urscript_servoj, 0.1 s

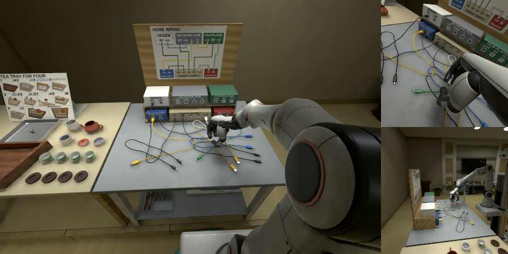R joints 13 -1 125 36 46 -69, 546 27 81, -9 25 -96, 96 27 -2, 7, tips 24 46 154, 25 87 157, 9 61 105, -14 57 94, -31 55 85. Torso joints 378. Base. Head -2 42. Camera 24 153 651, 74 -3 -67, -3 -100 0
servoj([0.2353, -0.0220, 2.1731, 0.6210, 0.8013, -1.2041])
rq_move(241)
set_thumb([0.024, 0.046, 0.154])
set_index([0.025, 0.087, 0.157])
set_middle([0.009, 0.061, 0.105])
set_ring([-0.014, 0.057, 0.094])
set_little([-0.031, 0.055, 0.085])
set_torso([0.378])
set_base([0.000, 0.000, 0.0000])
set_head([-0.0344, 0.7320])

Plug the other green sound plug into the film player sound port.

servoj([0.2384, 0.0304, 2.1479, 0.6303, 0.9278, -1.4041])
rq_move(242)
set_thumb([0.024, 0.046, 0.155])
set_ring([-0.014, 0.056, 0.093])
set_little([-0.030, 0.055, 0.085])
set_base([0.000, 0.000, -0.0001])
